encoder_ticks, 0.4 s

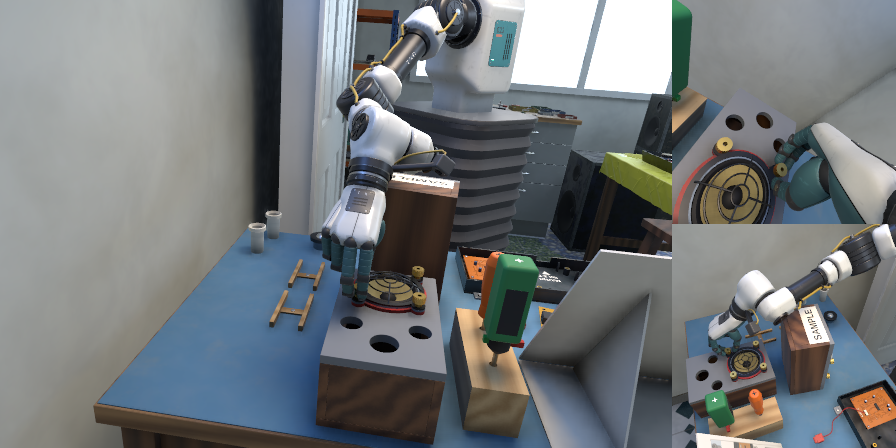R joints 14 52 66 27 -58 39, 427 -689 139, -1 0 -100, 63 -77 -1, 16, tips 15 32 124, 24 64 125, 6 63 125, -10 40 60, -21 40 55. Torso joints 440. Base. Camera 878 -1057 456, -76 54 -36, 55 83 7
2210,2636,2799,2358,1383,2487,16,15,32,124,24,64,125,6,63,125,-10,40,60,-21,40,55,440,0,0,2048

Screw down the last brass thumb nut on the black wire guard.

2242,2702,2713,2735,1449,1915,19,15,30,125,23,64,125,6,64,125,-10,40,65,-21,39,58,440,0,0,2048
